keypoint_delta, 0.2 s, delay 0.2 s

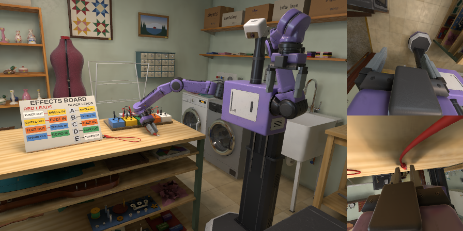R -116 527 1508, 57 67 -48, 64 0 77, 26. L 369 110 760, 0 100 0, -51 0 86, 94. Base. Camera 1413, 1 26 97, 100 -3 0

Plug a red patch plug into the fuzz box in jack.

R500511500508499510492499490 L500500500 B500500500
